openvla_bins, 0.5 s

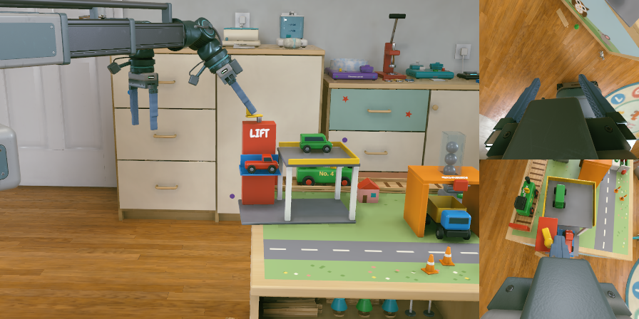R 32 -135 1372, 57 78 25, 6 26 -96, 0. L -260 -100 1403, -1 97 26, 69 20 -70, 80. Camera 1012, 1 -96 -26

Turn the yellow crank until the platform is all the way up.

121 117 168 128 128 128 3 128 128 128 128 128 128 255
